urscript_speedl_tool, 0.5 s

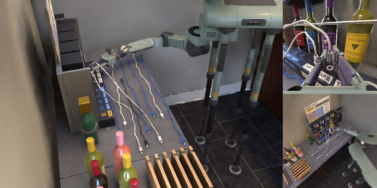R -325 1027 1566, -70 5 -71, -71 0 70, 14. Base. Camera 1924, -2 62 78, 100 3 0

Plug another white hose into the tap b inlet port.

speedl(in_tool([0.000, 0.000, 0.000, 0.00, 0.00, 0.00]), a=5)
rq_move(255)
set_base([0.000, 0.000, 0.000])
